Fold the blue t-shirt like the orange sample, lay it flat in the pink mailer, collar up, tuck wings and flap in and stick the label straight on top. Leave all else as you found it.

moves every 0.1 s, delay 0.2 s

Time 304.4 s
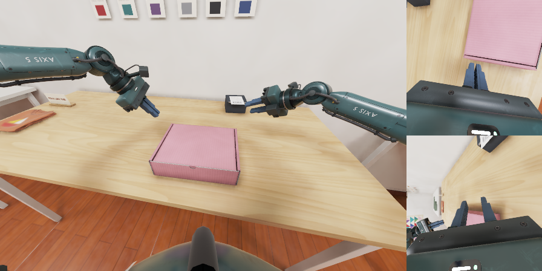C538 R546566381438549562566575506031e620543282 L458564364547585523484534408004e395510287 E500538

R504509519501511513500
R507510520501512513500
R510509520501513512497
R512509518501512510500
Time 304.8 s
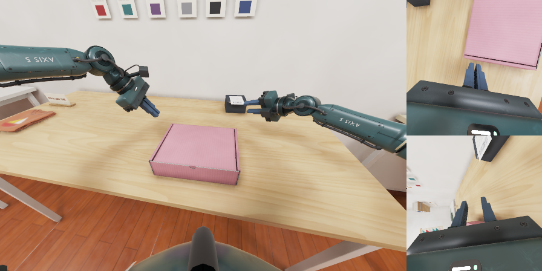C538 R548569389441535572549587498031e618547284 L458564364547585523484534407004e395510287 E500538

R513506517502511509500e496505504
R512506517502511509500e494523503
R511506519503512509500e489541503
R511506517502512508500e488541501
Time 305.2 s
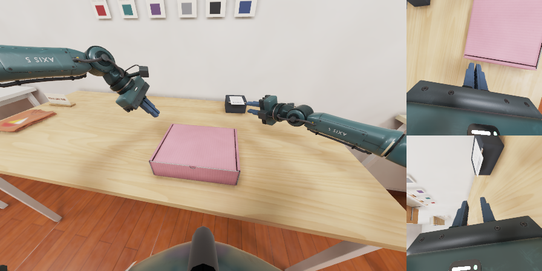C538 R552573397449525583534594493028e617549286 L458564364547585523484534408004e395510287 E500538

R509503509e493523499
Re498507499
hold
hold
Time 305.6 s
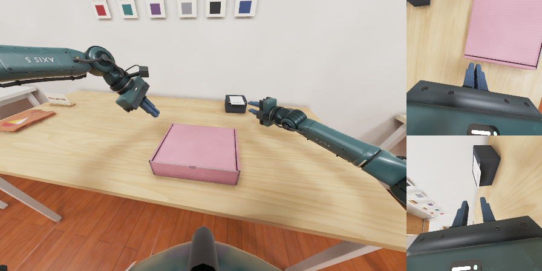C538 R556575402458519589524597491028e613563286 L458564364547585523484534408004e395510287 E500538

R499500500
R497500500
R493500499500498501500
R489501498500496503500
R486500498501495504500
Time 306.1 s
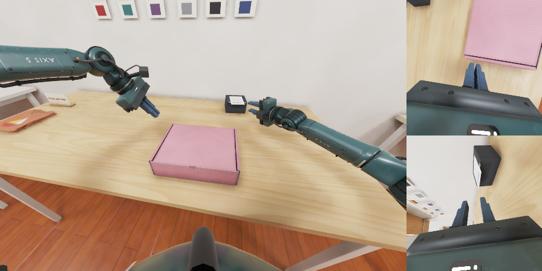C538 R555575402458519589524597491028e612564286 L458564364547585523484534407004e395510287 E500538

R482500497501495504500
R480499497501495505500e496498505
R480498497501494506500e496496505
R482497499502495507500e495494506
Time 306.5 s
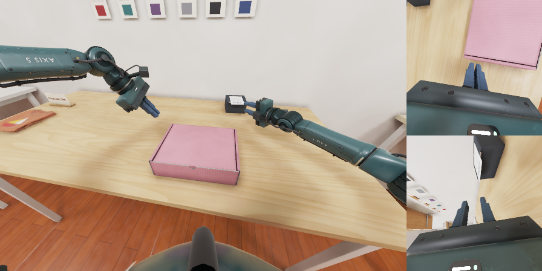C538 R549575401451516586520598493028e612562288 L458564364547585523484534407004e395510287 E500538

R484496500502497507500e495493507
R487496502502499507500e495492507
R491496504502501507500e494492508
R496497506502504506500e494492508
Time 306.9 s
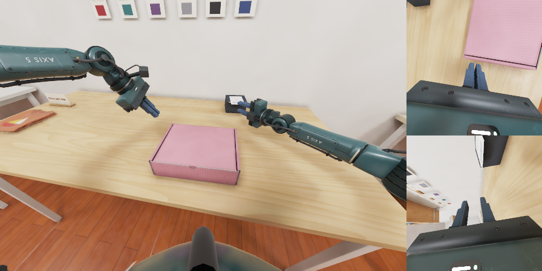C538 R541574401444508583510599497028e610560291 L458564364547585523484534407004e395510287 E500538

R502499508502506505500e494492508
R507501510501508504500e494490508
R510503511500510503500
R514505511499511502500
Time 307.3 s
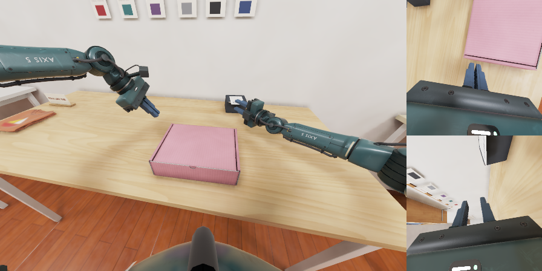C538 R539573403448501586501600500028e607556294 L458564364547585523484534408004e395510287 E500538

R517508511498512501500
R517508510498511500500
R517508508498510499500
R516508506497510498500
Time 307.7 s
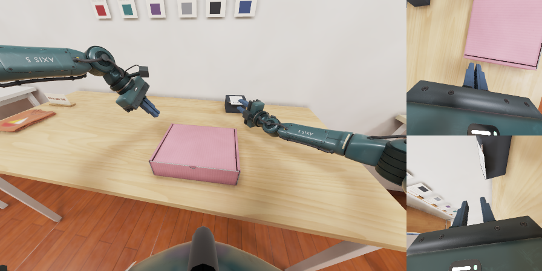C538 R545575408463500593498600499028e605552296 L458564364547585523484534407004e395510287 E500538

R514507505498508498500
R510506503498506498500
R507505502498504499500
R503501501
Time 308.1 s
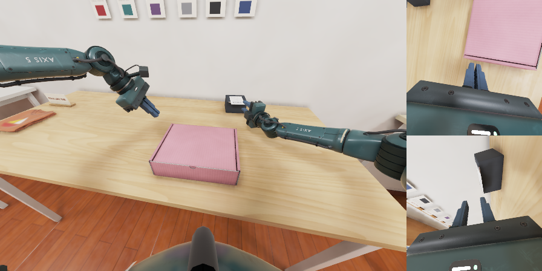C538 R552578411477504597500600496028e603550298 L458564364547585523484534408004e395510287 E500538

R501500500500501500500
hold
hold
hold
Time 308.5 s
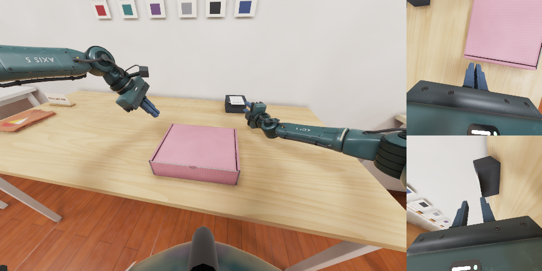C538 R554579412481505598501600495028e603549298 L458564364547585523484534407004e395510287 E500538

R499505506
R498509512500500500497
R497511516
R496511519501501500500
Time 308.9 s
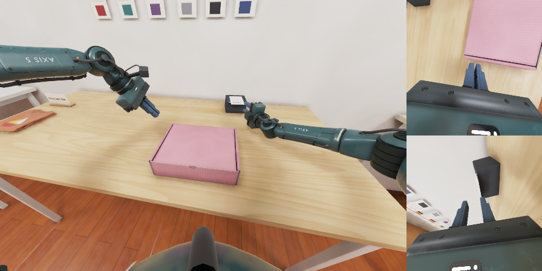C538 R554580413481505598501600495028e602550299 L458564364547585523484534408004e395510287 E500538

R495508522e476510511
R495506522501500500497e474508512
R496503519
R496502515
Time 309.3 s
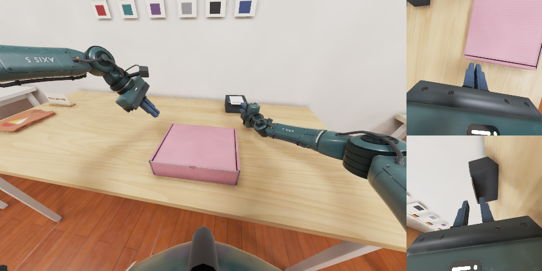C538 R552584422481504598501600496022e593555303 L458564364547585523484534407004e395510287 E500538

R498500508
hold
R501500500
hold
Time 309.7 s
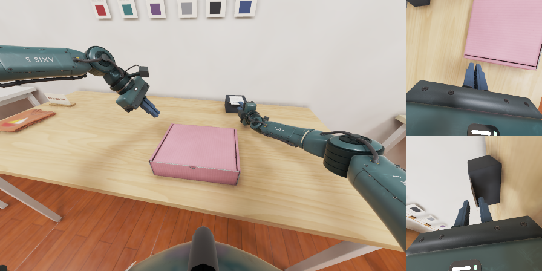C538 R550585427481504598501600496022e585558306 L458564364547585523484534407004e395510287 E500538

R499500501500500500497
R499500504
R499501506501500500500
R498501508
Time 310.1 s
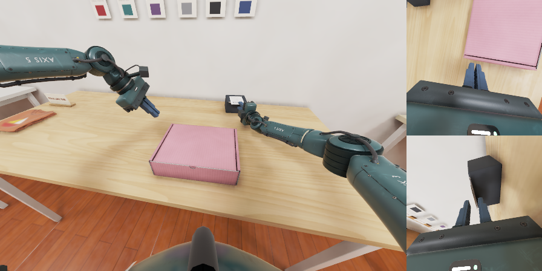C538 R550585428481504598501600497019e585558306 L458564364547585523484534407004e395510287 E500538

R498501509501501501495
R498500509
R498501508
hold
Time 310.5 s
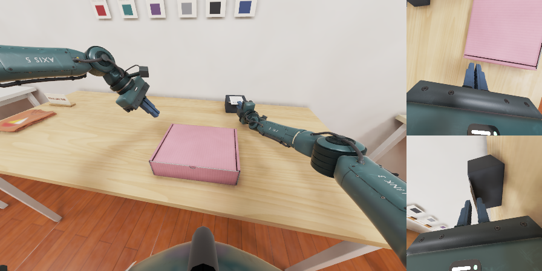C538 R550585431482502598500600498014e579560308 L458564364547585523484534407004e395510287 E500538

R500501501
hold
R500500500500500500486
hold
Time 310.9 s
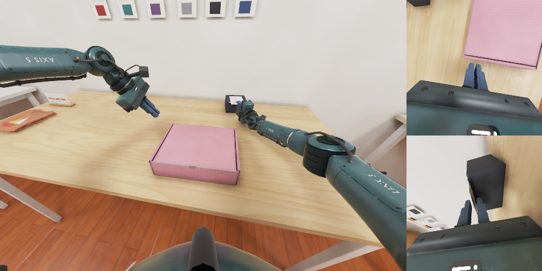C538 R549585433482502598500600498014e575561309 L458564364547585523484534407004e395510287 E500538

hold
hold
hold
hold
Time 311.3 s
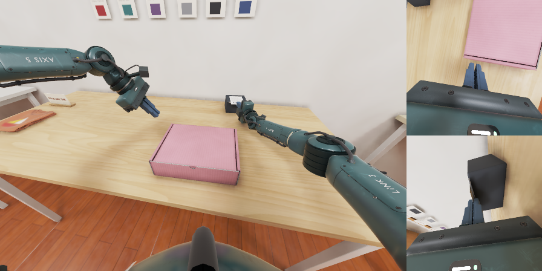C538 R549585433482502598500600498000e575561309 L458564364547585523484534408004e395510287 E500538

R500500499
R500498498499500500500
R500496496498500500500
R499494494498499499500
R500492493
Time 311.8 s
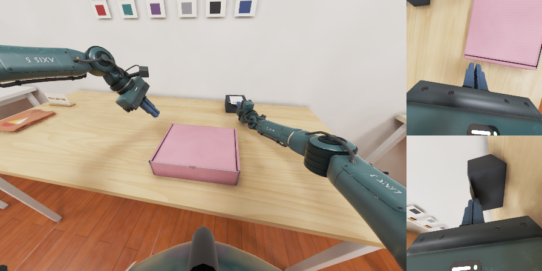C538 R549585432482502598500600498000e576560308 L458564364547585523484534407004e395510287 E500538

R500493495499500500500
R499496496
hold
hold
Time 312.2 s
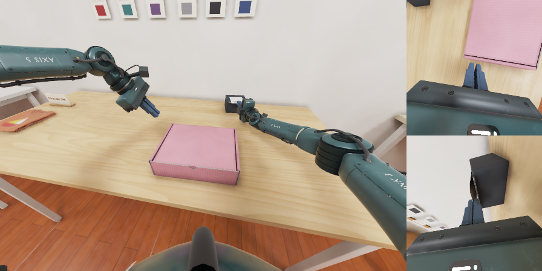C538 R549582430481505598501600495000e582558308 L458564364547585523484534407004e395510287 E500538

hold
hold
R499492496
R499483491
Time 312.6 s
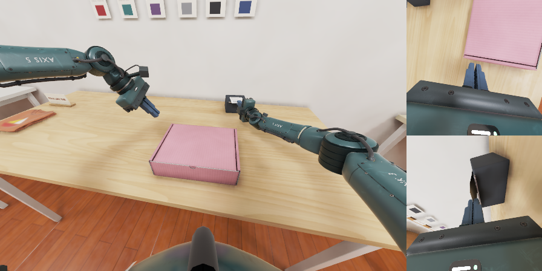C538 R549582430481505598501600495000e582557308 L458564364547585523484534407004e395510287 E500538

R498474483
R496469475500501500500
R492470470
R488474466500502500500
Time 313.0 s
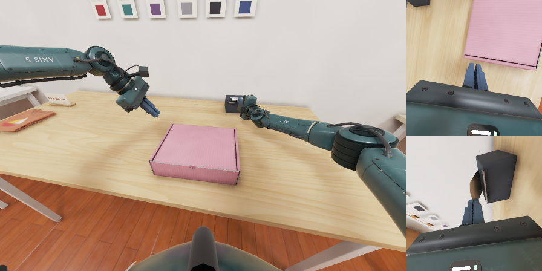C538 R548575426482505598501600495000e589550306 L458564364547585523484534407004e395510287 E500538

R485479464500502500500
R482483463500502500500
R481488463500502500500e507483494
R479492463500502500500e504487496
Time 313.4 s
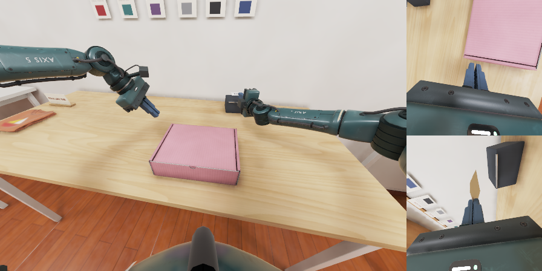C538 R544564411485505599501600495000e599539301 L458564364547585523484534407004e395510287 E500538

R478494462500502500500
R477495463
R481497471500501500500
R486499481
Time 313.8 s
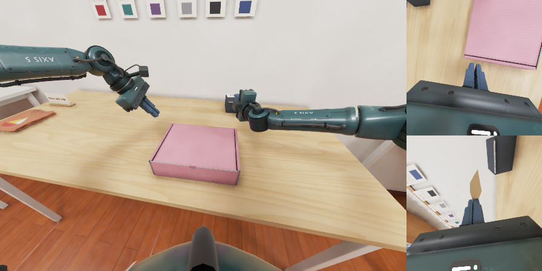C538 R535560394488506599501600494000e602533299 L458564364547585523484534407004e395510287 E500538

R492500491
R497500497
hold
hold
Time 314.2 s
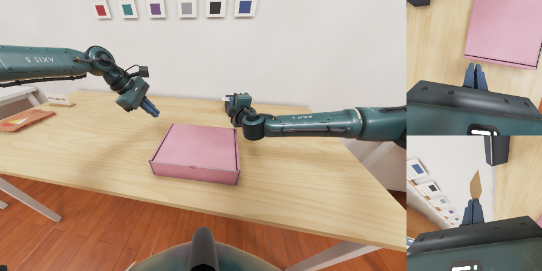C538 R529559385489506599501600494000e601533300 L458564364547585523484534407004e395510287 E500538

hold
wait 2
R501500501
hold
hold
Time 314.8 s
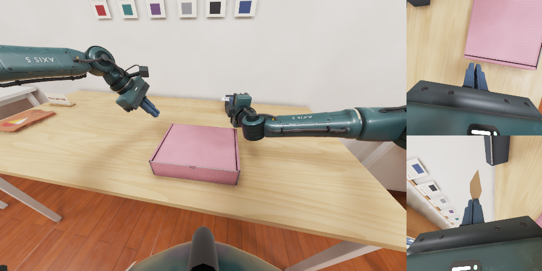C538 R529559385489506599500600495000e601533300 L458564364547585523484534407004e395510287 E500538

hold
R495500495500501500500 L505499500
R489500489e493496504 L510497501
R482501481499500500500 L516496501
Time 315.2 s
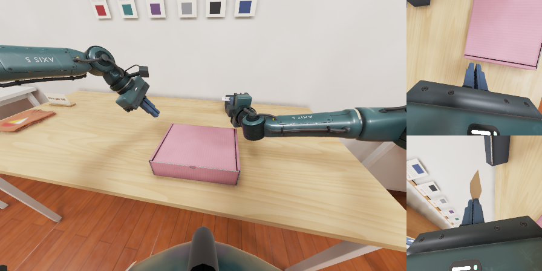C538 R529559385489505599500600495000e601533299 L459564364547585523484534407004e395510287 E500538

R477501475498500501500 L520495501
R475502472498501501500 L523496501
R474503470498501501500 L524497502
R474504469498501501500e478500511 L525498502
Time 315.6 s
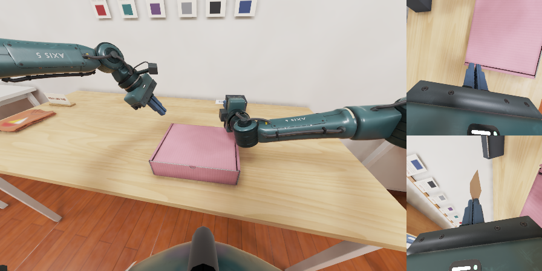C538 R521559376490507599499600493000e597532302 L466562365547585523484534407004e398508289 E500538

R474504469498501501500e477498511 L525499501
R473504468497500500500 L525501501
R473505468497500500500 L525504501
R474507468498500500500 L524505501
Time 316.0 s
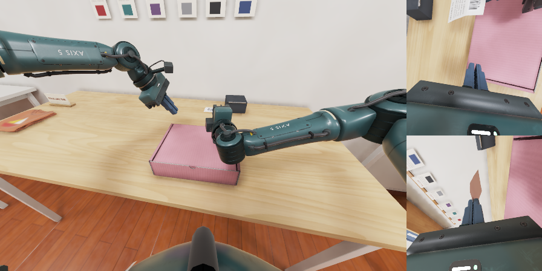C538 R509561362491510599498599490000e588532306 L477561365547585523484534407004e405507293 E500538

R476508468498500500500 L524507501
R480511470497500501500e473507507 L523508502e517497507
R485514475497500501500 L520508502e516498507
R491515482497500500500 L515507502
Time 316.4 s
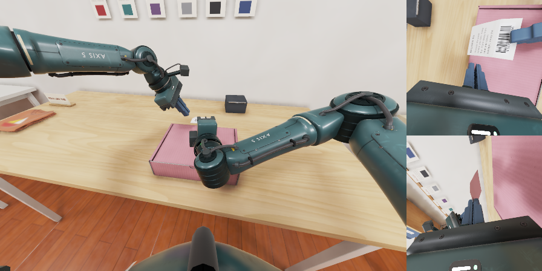C538 R498564348491514599498599486000e576535311 L488564366547585523484534407004e412506297 E500538

R495515489497500500500 L510506501
R498509495 L505503500
R500503499
hold
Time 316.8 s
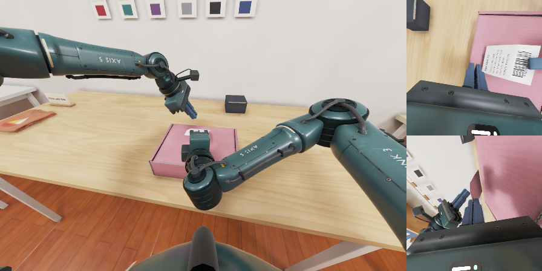C538 R495570340491518598497598481000e568539312 L494567366547585523484534407004e417507299 E500538

hold
R500500499 L500501500
R500501498499500500500 L501501499
R499503497 L501502498
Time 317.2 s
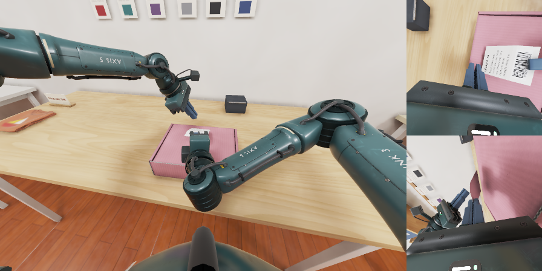C538 R495570340491518598497598481000e568540312 L494567366547585523484534407004e417507299 E500538

R499504497 L501502498
R499505498499500500500 L501503497
R500506498498500501500 L502504496
R500507499498500501500 L502504496
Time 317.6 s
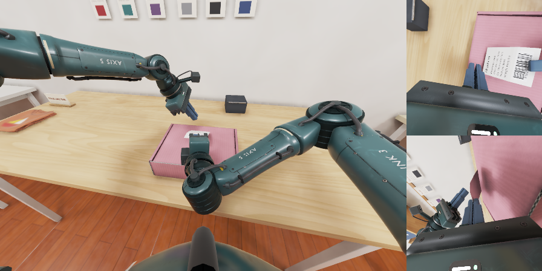C538 R495571339491519598497598480000e568541312 L494568365547585523484534407004e417507299 E500538

R500507499498500500500 L502504497
R500505499498500500500 L501504497
R500504499497500500500 L501505496
R500504499497500501500 L502505496
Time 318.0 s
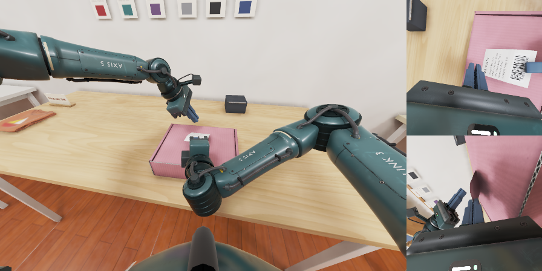C538 R495574339491522597496597477000e568542312 L495570364547585523484534407004e417506299 E500538

R500504499497500501500 L502504496
R500504499 L502504496
R499504499498500500500 L501504496
R499504499497500500500 L501504497
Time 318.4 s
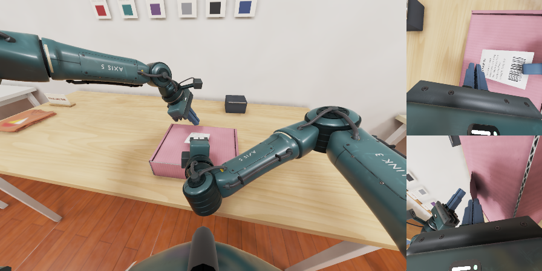C538 R495576338490526596495596473000e568544312 L496572362547585523484534407004e417506299 E500538

R500504499 L502504497
R500505499498500501500 L502505496
R500505498497500501500 L502505496
R500505499497500500500 L501504496
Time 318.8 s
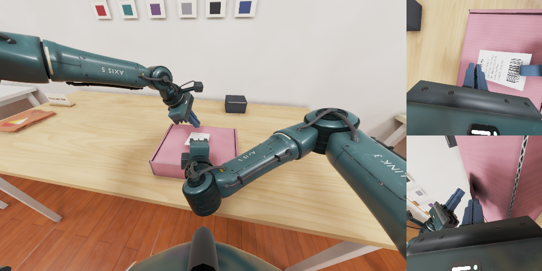C538 R494578338490529595495595470000e568545312 L497574360547585523484534407004e417506299 E500538

R500505499498500500500 L501504496
R500505499498500500500 L501504497
R500504499498500500500 L501503498
R500503499 L501502498
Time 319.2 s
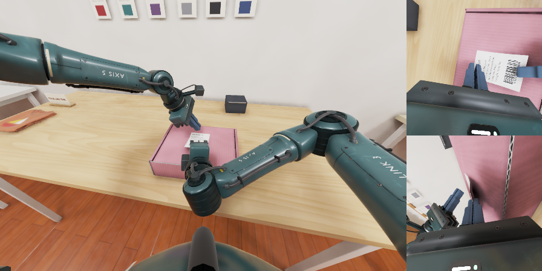C538 R494580337490533594494594467000e569546312 L497576359547585523484534407004e417506299 E500538

R500502499499500501500
hold
R500500500500500500500 L500500500
hold
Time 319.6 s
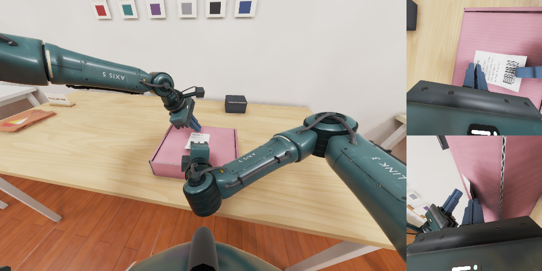C538 R494581337490535593494593465000e569547312 L497577358547585523484534407004e417506299 E500538

hold
L502501500
L503502500
L505502500
L506503500
